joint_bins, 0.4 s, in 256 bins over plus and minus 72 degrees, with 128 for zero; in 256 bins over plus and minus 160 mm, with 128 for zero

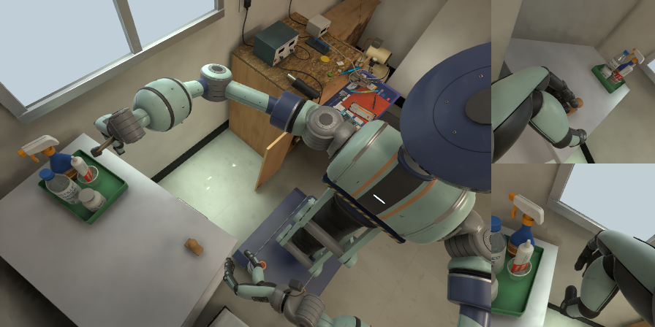R joints 78 78 -60 91 43 -108 93, 486 -647 1105, 11 -9 -99, -5 -100 8, 16, tips 17 25 107, 17 69 108, 6 44 74, -10 40 66. L joints 83 25 -96 110 57 -23 110, 447 -164 1028, -41 -81 -41, -91 36 20, 36, tips 15 -21 124, 21 -72 126, 4 -72 125, -12 -73 121. Torso joints 410. Camera 557 -120 1785, -39 -27 -88, -68 72 8

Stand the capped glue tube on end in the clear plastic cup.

done
